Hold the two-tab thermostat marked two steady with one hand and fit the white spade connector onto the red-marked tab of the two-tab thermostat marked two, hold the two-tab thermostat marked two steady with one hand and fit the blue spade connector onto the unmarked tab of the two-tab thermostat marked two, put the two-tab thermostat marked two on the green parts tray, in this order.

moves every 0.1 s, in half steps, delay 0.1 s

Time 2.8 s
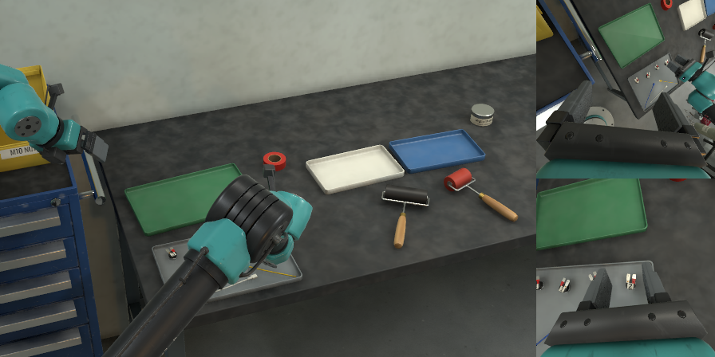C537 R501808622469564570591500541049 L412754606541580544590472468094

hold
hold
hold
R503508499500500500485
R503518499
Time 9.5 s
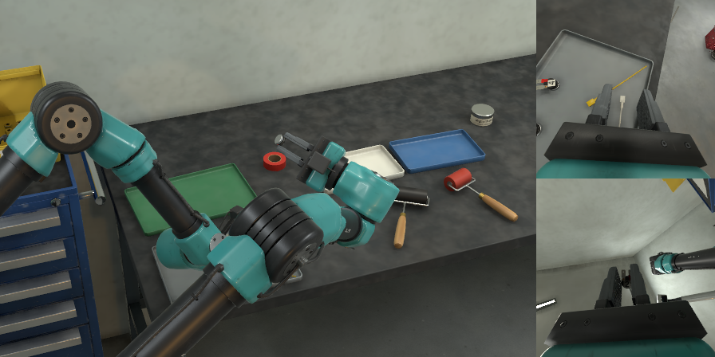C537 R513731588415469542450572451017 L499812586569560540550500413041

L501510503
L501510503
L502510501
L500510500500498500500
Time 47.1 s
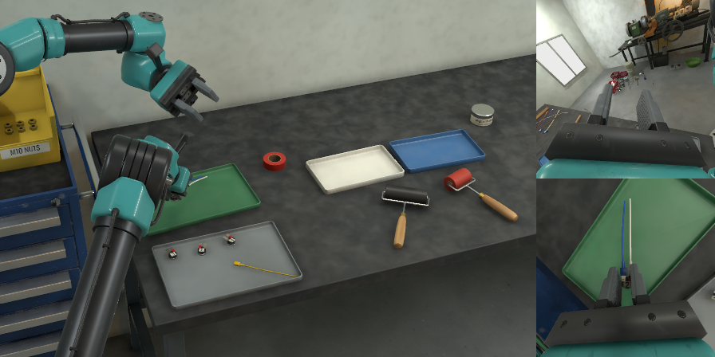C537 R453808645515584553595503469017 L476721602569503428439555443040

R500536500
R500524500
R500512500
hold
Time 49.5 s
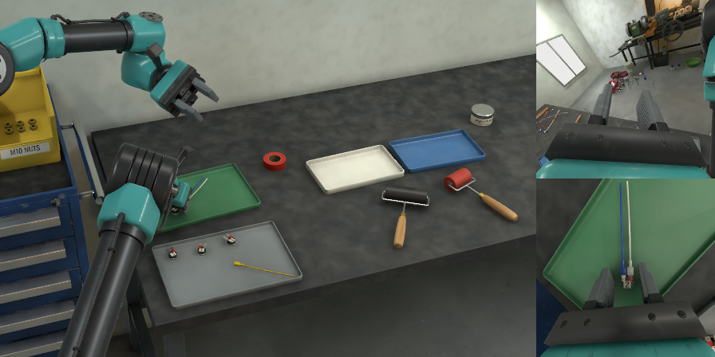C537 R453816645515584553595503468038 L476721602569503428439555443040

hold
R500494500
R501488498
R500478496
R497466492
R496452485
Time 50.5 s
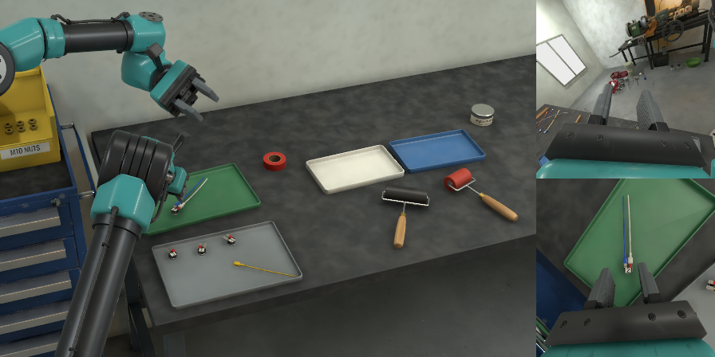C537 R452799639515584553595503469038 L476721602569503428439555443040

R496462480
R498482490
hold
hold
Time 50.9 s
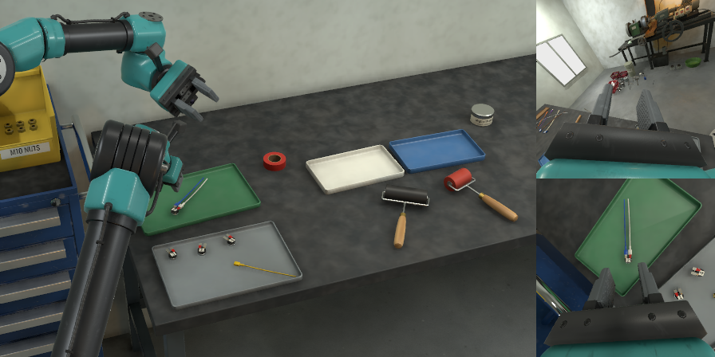C537 R451792635515584553595503468038 L476721602569503428439555443040

hold
hold
hold
hold
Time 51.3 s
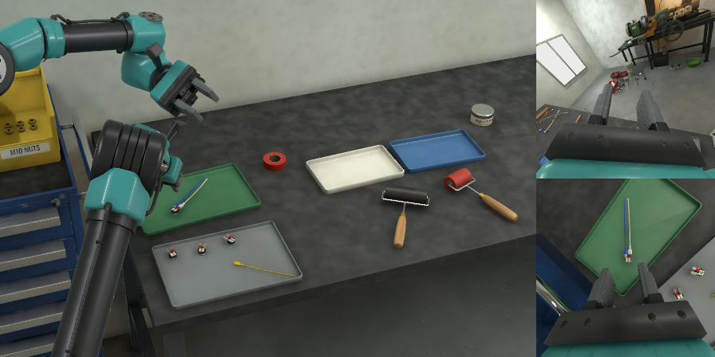C537 R451792636515584553595503468038 L476721602569503428439555443040

hold
hold
hold
hold
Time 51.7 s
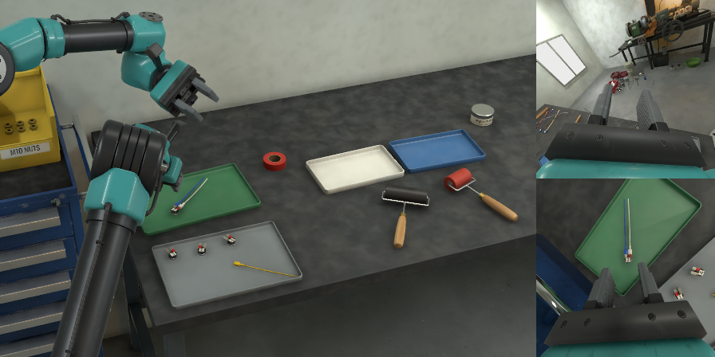C537 R451792636515584553595503468038 L476721602569503428439555443040

done
